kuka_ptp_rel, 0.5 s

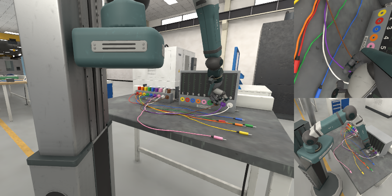R joints -42 57 98 -1 -83, 511 358 80, 61 -26 -75, -26 83 -50, 11, tips 18 28 106, 18 65 107, 6 43 74. Torso joints 820. Base. Camera 129 -393 260, -5 98 -20, 100 5 0

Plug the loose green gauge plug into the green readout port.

PTP_REL {A1 4.61, A2 -0.31, A3 5.29, A4 -11.47, A5 14.53}
GRIP(11.5)
